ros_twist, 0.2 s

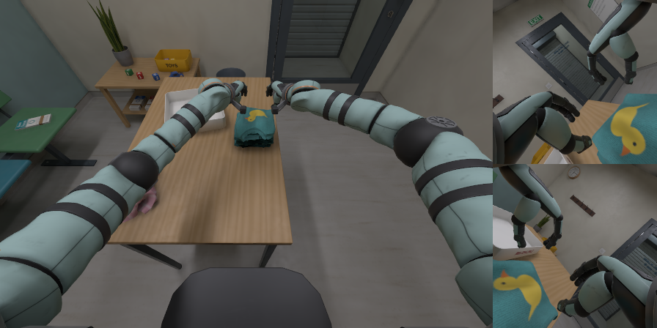R 732 -93 970, 41 19 -89, 85 28 45, 36, tips 13 15 105, 18 64 105, 4 63 105. L 733 17 971, 41 -19 -89, -85 29 -45, 36, tips 12 -15 104, 18 -64 105, 4 -63 105. Base. Head 0 48. Camera 123 0 1389, 59 0 -81, 0 -100 0

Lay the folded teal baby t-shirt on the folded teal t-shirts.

right_twist: {linear: {x: 0.000, y: -0.001, z: 0.003}, angular: {x: 0.00, y: 0.00, z: 0.00}}
right_gripper: {position: 0.036}
right_thumb: {thumb_x: 0.000, thumb_y: 0.000, thumb_z: 0.000}
right_index: {index_x: 0.000, index_y: 0.000, index_z: 0.000}
right_middle: {middle_x: 0.000, middle_y: 0.000, middle_z: 0.000}
left_twist: {linear: {x: -0.002, y: -0.001, z: 0.004}, angular: {x: 0.00, y: 0.00, z: 0.00}}
left_gripper: {position: 0.035}
left_thumb: {thumb_x: 0.000, thumb_y: 0.000, thumb_z: 0.000}
left_index: {index_x: 0.000, index_y: 0.000, index_z: 0.000}
left_middle: {middle_x: 0.000, middle_y: 0.000, middle_z: 0.000}
cmd_vel: {linear: {x: 0.000, y: 0.000}, angular: {z: 0.00}}
head: {pan: 0.00, tilt: 0.00}
